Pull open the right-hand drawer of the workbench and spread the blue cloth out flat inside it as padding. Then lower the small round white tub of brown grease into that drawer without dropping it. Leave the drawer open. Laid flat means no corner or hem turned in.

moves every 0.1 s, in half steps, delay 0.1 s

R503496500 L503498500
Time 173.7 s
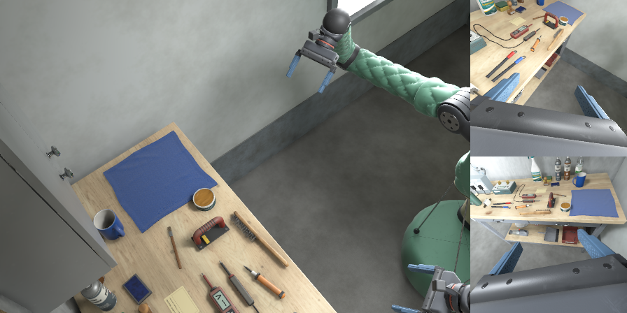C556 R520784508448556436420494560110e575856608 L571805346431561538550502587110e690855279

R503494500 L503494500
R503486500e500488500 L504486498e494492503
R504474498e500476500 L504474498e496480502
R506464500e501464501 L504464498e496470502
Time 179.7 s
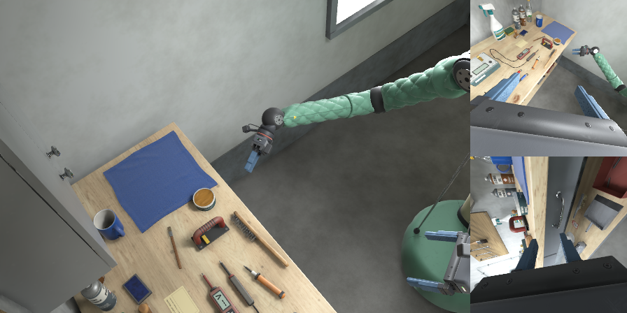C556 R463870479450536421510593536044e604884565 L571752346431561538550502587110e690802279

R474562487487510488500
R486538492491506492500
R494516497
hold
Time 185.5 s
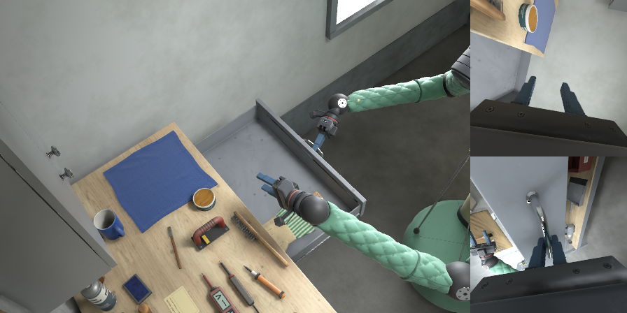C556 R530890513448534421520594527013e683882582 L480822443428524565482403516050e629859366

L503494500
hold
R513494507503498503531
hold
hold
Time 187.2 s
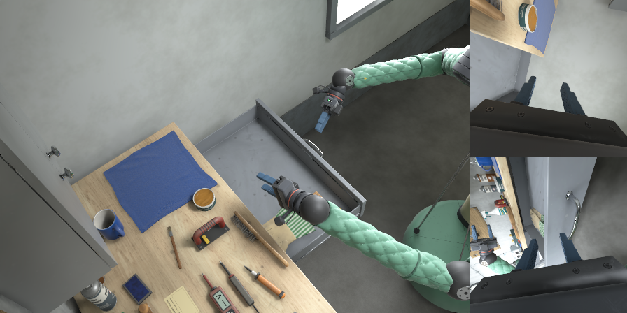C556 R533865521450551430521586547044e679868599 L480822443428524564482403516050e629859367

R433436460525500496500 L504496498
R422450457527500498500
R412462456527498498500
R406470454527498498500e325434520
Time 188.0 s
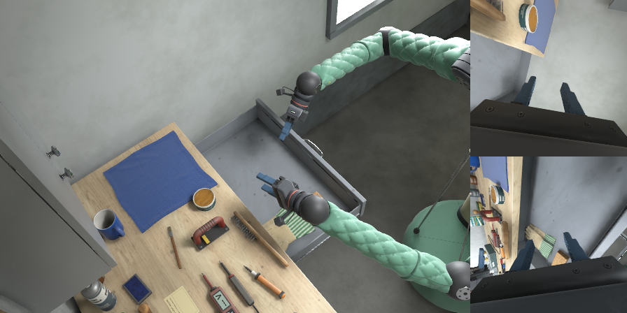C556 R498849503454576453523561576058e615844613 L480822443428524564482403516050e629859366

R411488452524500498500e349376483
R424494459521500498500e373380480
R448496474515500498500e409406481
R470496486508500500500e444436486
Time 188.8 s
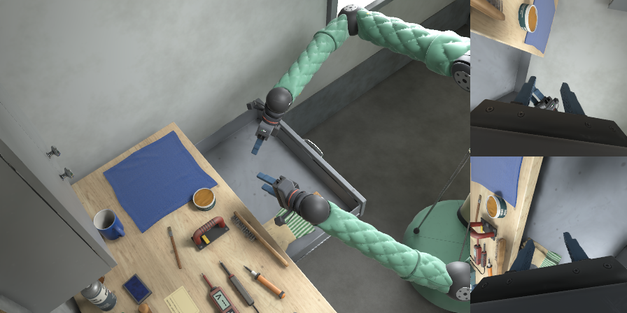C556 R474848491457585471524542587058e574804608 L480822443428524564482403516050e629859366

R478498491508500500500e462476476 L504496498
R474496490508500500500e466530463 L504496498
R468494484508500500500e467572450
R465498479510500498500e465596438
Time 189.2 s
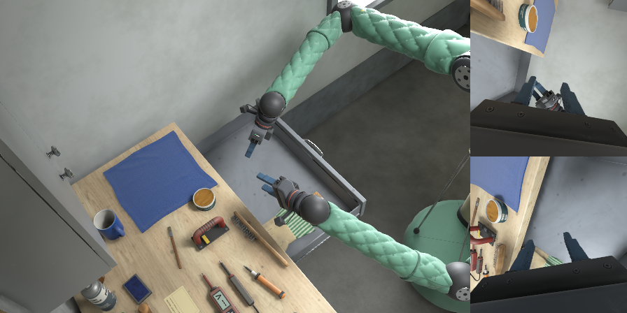C556 R469848489457587475524537589058e569799605 L480822443428524564482403516050e629859366

R462498479510500498500
R462498479511500500500
R454496473514500500500
R444496469517500499500
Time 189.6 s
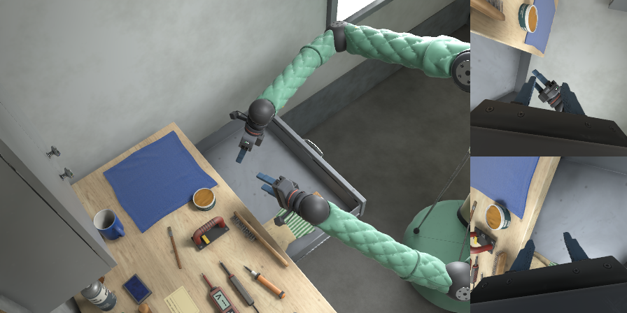C556 R459848484459590483525529593058e561816590 L480822443428524564482403516050e629859366

R432496464518500498500
R425498460521498498500
R415496456524498498500
R414496455525500499500
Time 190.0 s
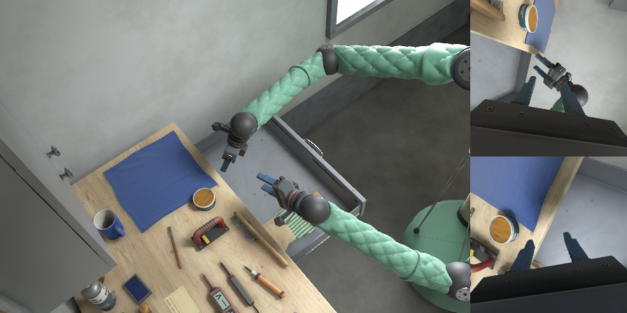C556 R445849477461592494524516596058e552823575 L480822443428524564482403516050e629859366

R419494458523500499500
R437494465518500501500
R457494479513500501500
R480496492507500501500
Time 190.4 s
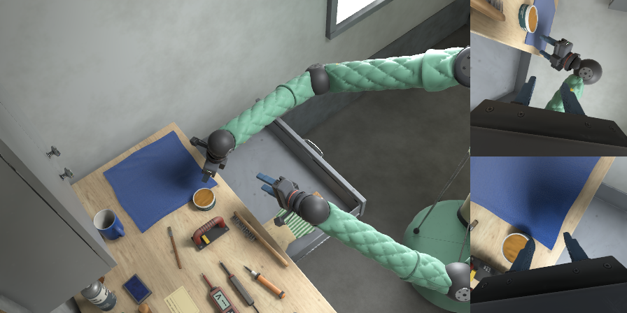C556 R429848468462592508524502597058e540825552 L480822442428524564482403516050e629859366

hold
hold
hold
L503496500
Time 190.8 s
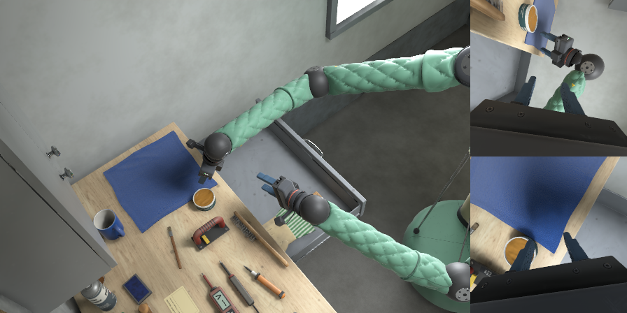C556 R427848468462592510524500597058e538824548 L480822443428524564482403516050e629859366

R503498500
R503496500
R506494500
hold
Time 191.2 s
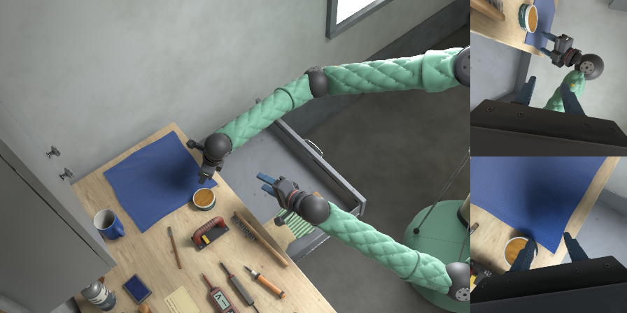C556 R427848468462592510524500597058e538824548 L480822443428524564482403516050e629859366

hold
hold
R493500502
R482506505
R468518508
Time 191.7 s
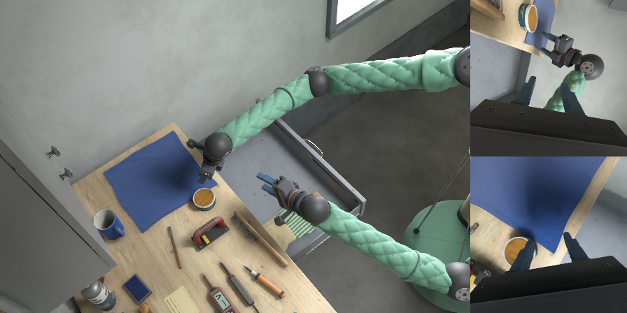C556 R426849468462592509524500597058e538824547 L480822443428524564482403516050e629859366

R459528511
R465536508
R479540505
R492536503
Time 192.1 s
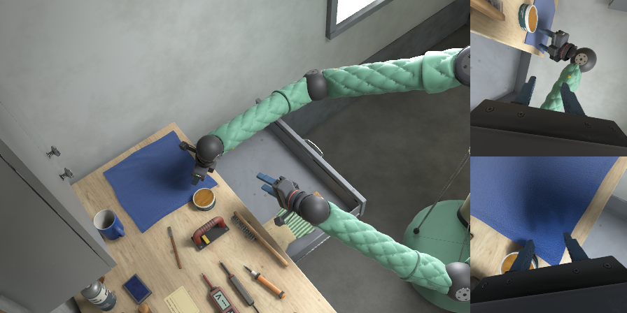C556 R419855470462592510524500597058e537825544 L480822443428524564482403516050e629859366

R499526501
R501514501
R503508500
hold
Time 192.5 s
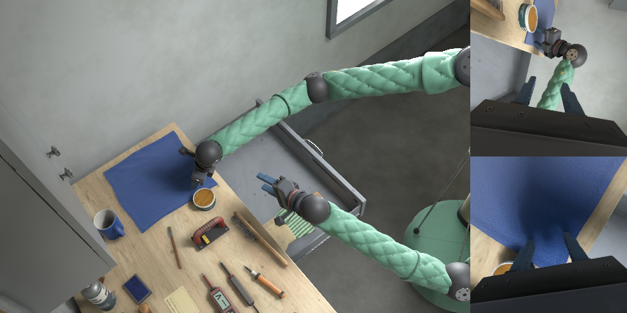C556 R417862470462592510524500597058e538827543 L480822443428524564482403516050e629859366

hold
hold
R503498500500500500490
R503498500500500500490
R503498500500498500490
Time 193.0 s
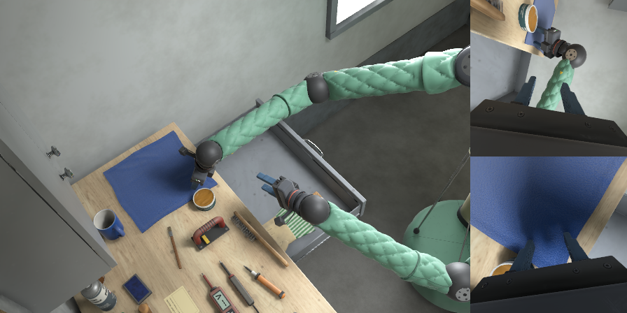C556 R417862470462592510524500597058e538827543 L480822443428524564482403516050e629859366

R503498500500498500490
R503498500500498500490
R503498500500498500490
R503498500500496500500
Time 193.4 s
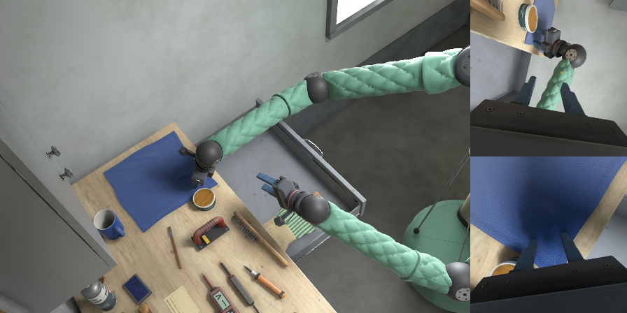C556 R417862470462592509523500597048e538827544 L480822443428524564482403516050e629859366

hold
hold
R504500498500498500500
R504500498500496500490
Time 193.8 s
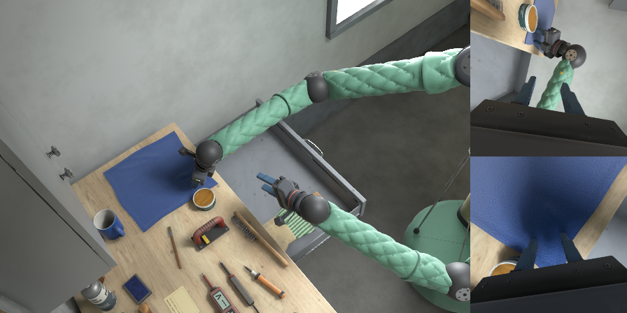C556 R417862470462592508521500598039e538827544 L480822443428524564482403516050e629859366

R503498500500496500490
R503498500500498500490
R503500500500498500490
R503500500500496500490
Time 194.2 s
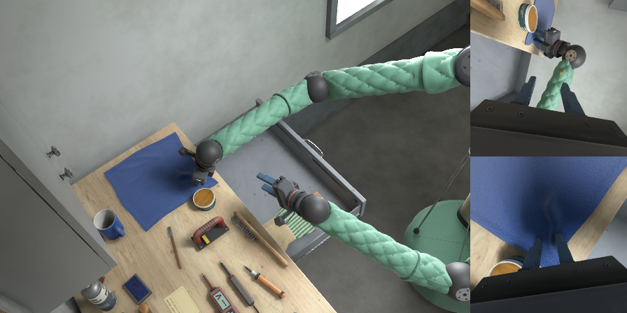C556 R417862470461592508519500598025e538827544 L480822443428524564482403516050e629859366

R504498501500496500491
R504498501500498500492
R503500500500500500495
hold
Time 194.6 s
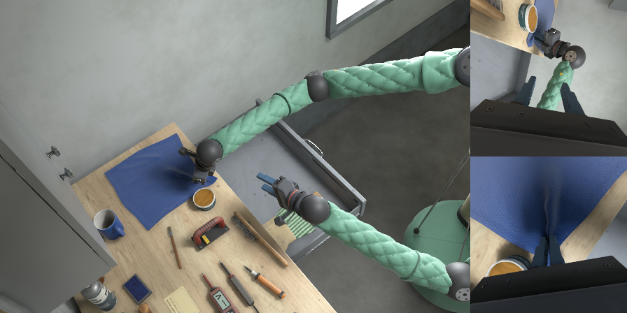C556 R417862470461592507517500598006e538826545 L480822443428524564482403516050e629859366

hold
hold
R504494498
R504486498500500500490
R504470498
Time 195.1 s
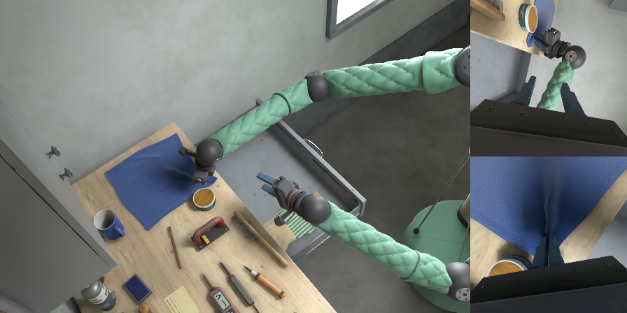C556 R417861470461592507517500598004e538826545 L480822443428524564482403516050e629859366

R507454501500504500500
R513436504500508500500 L504496501
R519424504500512500500 L499496504
R524416503501516499500e488486478 L484498515
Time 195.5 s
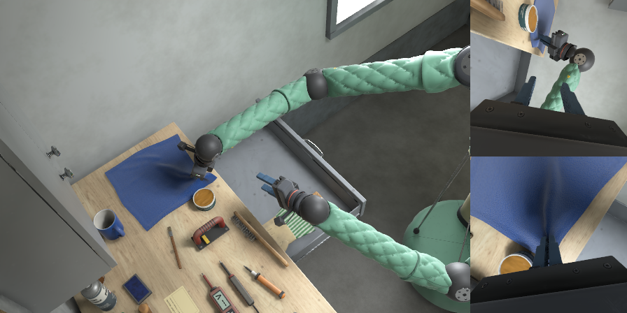C556 R419852471461592508521500598004e537824545 L480822443428524564482403516050e629859366

R527414506500520497500 L466502525
R533418509500522497500 L443506540
R537422513500522497500 L428510551
R544436511500520500500e493472510 L426508556e435430546
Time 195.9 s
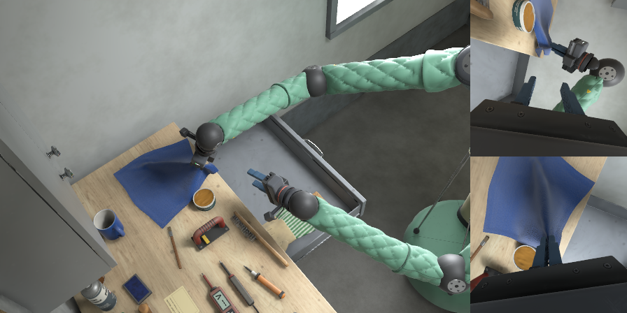C556 R424836472464592513534500594004e536820546 L471823449428524565482403516050e624855372

R550454511500518500500e496472519 L430508552e435416529
R546472507500514500500 L445504536e445420517
R535488500500508497500 L468500520e464448524
R521494498 L485498508
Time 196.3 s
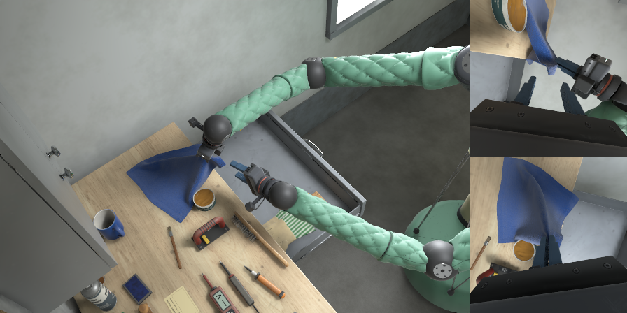C556 R433828474466593517545500590004e536815551 L456826459428524565482403516050e612840377

R510496498500502500500
hold
L506494500
hold
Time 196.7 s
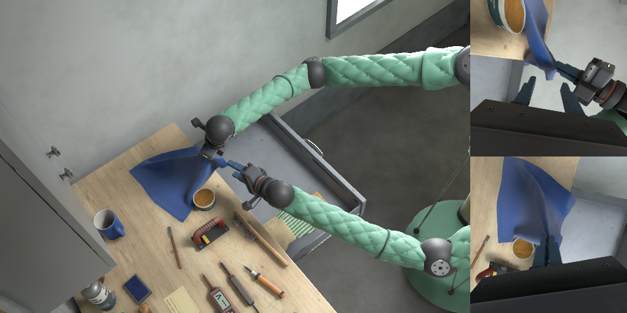C556 R434828474466593517545500589004e536815552 L455826459428524565482403516050e611839378

R504496501
R504494501
L506496500
L504496501
hold
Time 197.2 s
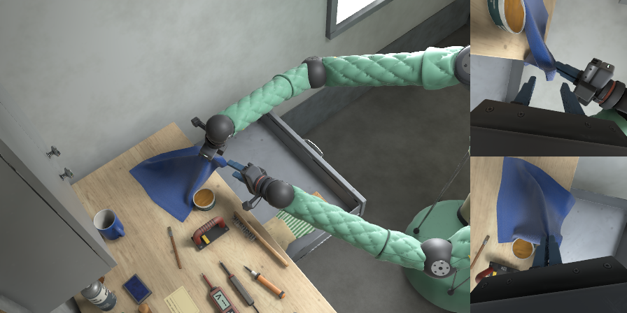C556 R434828474466593517545500589004e536815552 L456826459428524565482403516050e612839378

hold
hold
Le489480503
Le484462482
Le480446468
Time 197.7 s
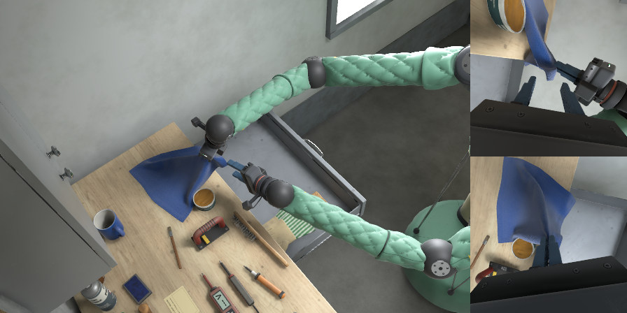C556 R434828474466593517545500589004e536815552 L455826460428524564482403516050e611836375

Le479440470
R504494498 Le481438474
Le481440479
L507494498e481442485
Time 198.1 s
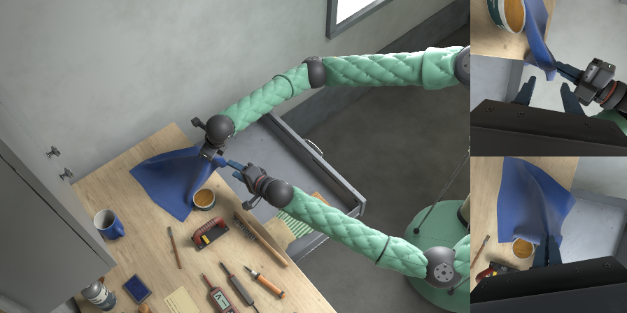C556 R434828474466593517545500589004e536815552 L455826459427524564482403516050e609827367

L507492501e483444492
Le481444496
Le483452503
L506494500500500500496e485464510
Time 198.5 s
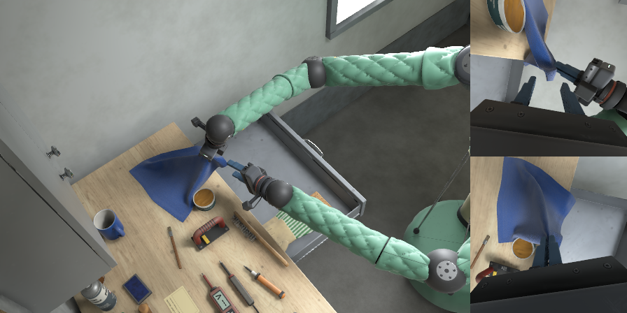C556 R434828474466593517545500589004e536815552 L455826459428524565482403516050e605809359

L500492506e487486526
L495494512
L485494522
L475494526
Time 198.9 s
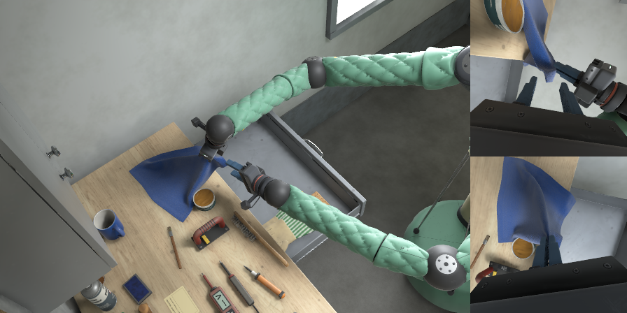C556 R434828474466593517545500589004e536815552 L453826461428524565482403516046e603805362

L473494529
L474492528499500501460
L482492519499500501460
L492494512500500500475
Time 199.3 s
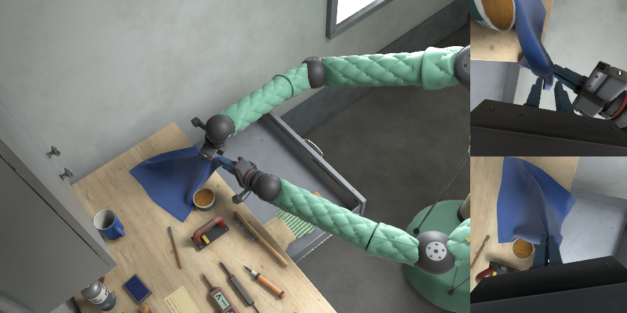C556 R434828474466593517545500589004e536815552 L447826466428524565482403517014e601808371

L500492503
hold
hold
R503496500
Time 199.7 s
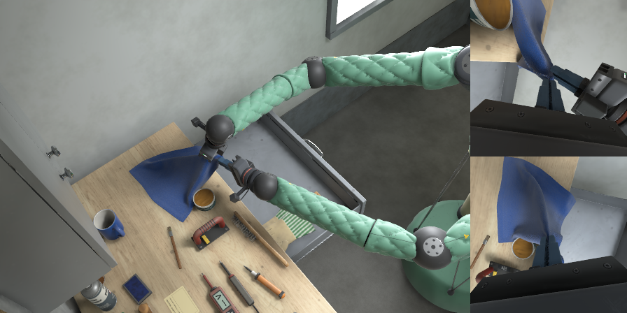C556 R434828474466593517545500589004e536815552 L446826467428524565482403516003e600809375

hold
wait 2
L506492500
hold
hold
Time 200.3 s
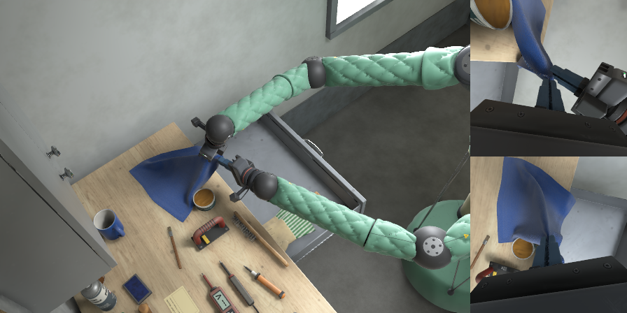C556 R434828474466593517545500589004e536815552 L446826467428524565482403516003e600809375

L507488498
L510486498
hold
hold
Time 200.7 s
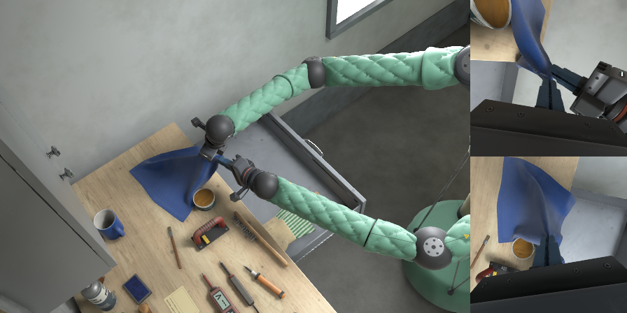C556 R434828474466593517545500589004e536815552 L446825467428524565482403516003e600808374

hold
hold
R504496501500500500536
hold
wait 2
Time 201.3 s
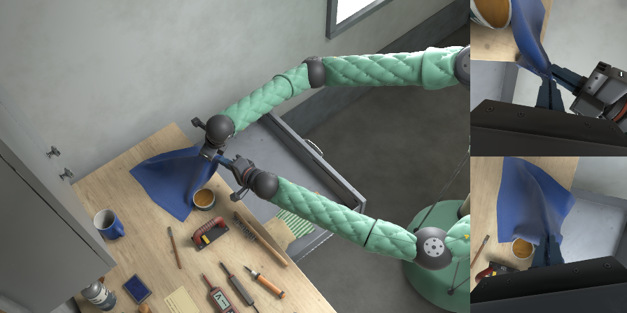C556 R434828474466593517545500589028e536815552 L446825467428524565482403516003e600808374

hold
hold
hold
R503494500
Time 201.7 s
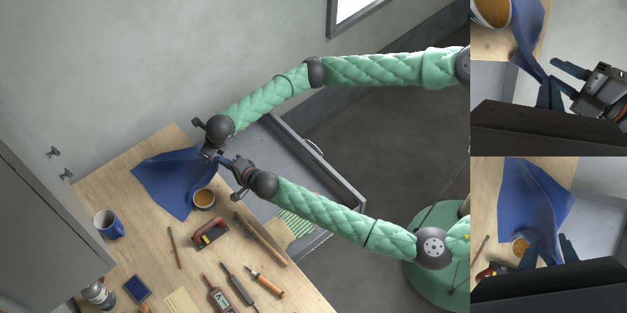C556 R434828474467593517545500589040e536815552 L446825467428524565482403516003e600808374

R501492501
R496484507
R491476516500498500504
R485472525499494501500
